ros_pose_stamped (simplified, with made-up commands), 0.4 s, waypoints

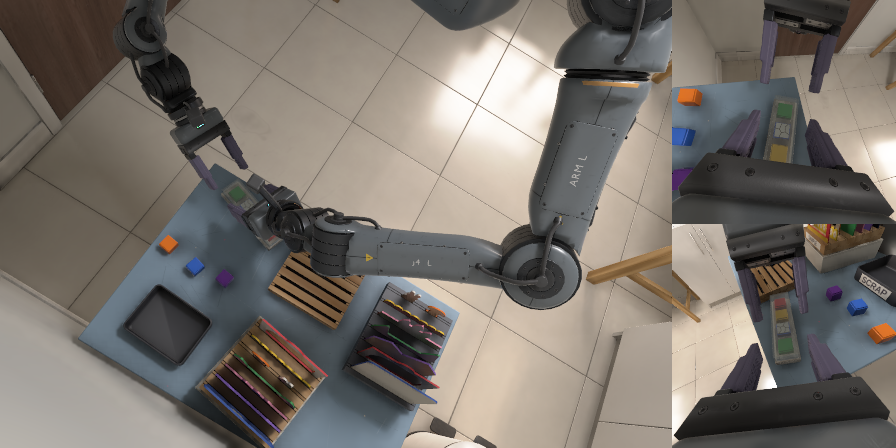R 317 -88 71, 14 82 -56, 99 -17 0, 64. L 331 -16 73, -12 -67 -73, -99 17 0, 64. Base. Camera 610 190 947, -38 -5 -92, -60 77 21
right_pose: {position: {x: 0.3171, y: -0.0884, z: 0.0710}, orientation: {x: -0.675, y: -0.568, z: -0.361, w: 0.304}}
right_gripper: {position: 0.0640}
left_pose: {position: {x: 0.3305, y: -0.0161, z: 0.0726}, orientation: {x: 0.599, y: -0.712, z: 0.236, w: 0.280}}
left_gripper: {position: 0.0640}
base: {forward: 0.0000, left: 0.0000, turn_left: 0.000}

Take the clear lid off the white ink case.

right_pose: {position: {x: 0.3176, y: -0.0794, z: 0.0195}, orientation: {x: -0.675, y: -0.568, z: -0.361, w: 0.302}}
right_gripper: {position: 0.0610}
left_pose: {position: {x: 0.3225, y: -0.0491, z: 0.0347}, orientation: {x: 0.599, y: -0.712, z: 0.236, w: 0.280}}
left_gripper: {position: 0.0600}
base: {forward: -0.0001, left: 0.0000, turn_left: 0.000}
